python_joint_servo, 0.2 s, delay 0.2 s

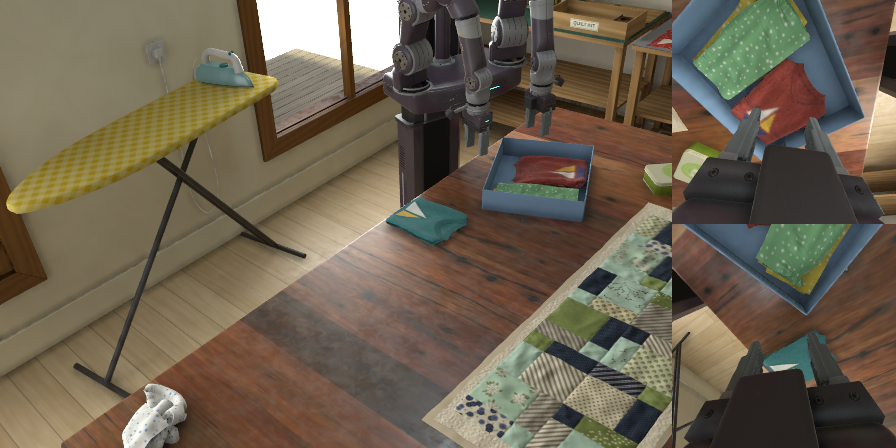R joints -15 9 38 117 0 15 -75, 326 -117 203, 1 0 -100, 100 0 1, 60. L joints -15 7 40 116 0 16 -75, 325 117 203, 1 0 -100, -100 0 -1, 60. Torso joints 813. Base. Camera 1862 -1218 1214, -77 30 -56, 42 90 -9
right.servo_j([-0.260, 0.149, 0.669, 2.044, 0.003, 0.267, -1.314])
right.gripper.move(0.060)
left.servo_j([-0.267, 0.124, 0.703, 2.019, 0.004, 0.287, -1.309])
left.gripper.move(0.060)
torso.move(0.813)
base.move(0.000, 0.000, 0.000)

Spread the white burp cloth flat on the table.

right.servo_j([-0.260, 0.148, 0.671, 2.046, 0.006, 0.264, -1.317])
left.servo_j([-0.270, 0.124, 0.703, 2.019, 0.002, 0.287, -1.304])
base.move(0.040, -0.069, -0.036)
